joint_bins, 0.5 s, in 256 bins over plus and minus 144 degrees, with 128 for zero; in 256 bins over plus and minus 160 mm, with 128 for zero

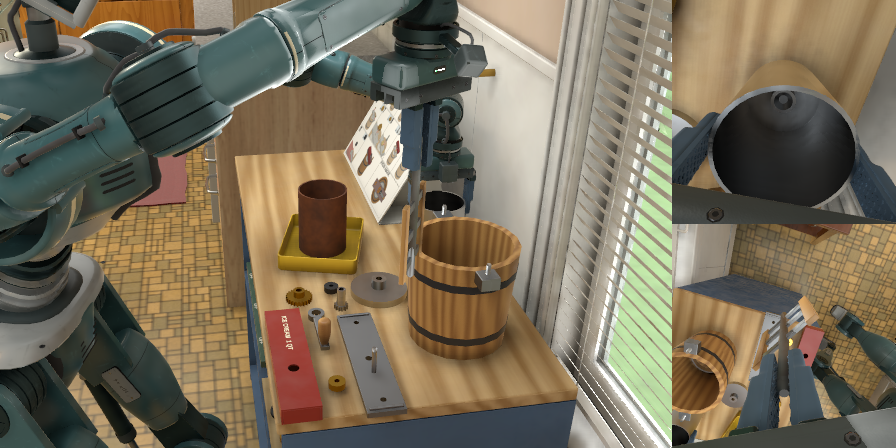R joints 121 22 -99 65 -65 106 -91, 522 -144 457, 0 0 -100, -71 -71 0, 9. L joints 88 40 -112 47 -75 72 -70, 587 415 119, 1 0 -100, 96 27 1, 99. Torso joints 411. Base. Camera 501 -949 786, -8 88 -46, 100 9 1

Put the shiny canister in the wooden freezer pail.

128 128 128 128 128 128 128 0 134 129 128 132 127 133 131 207 128 128 128 128
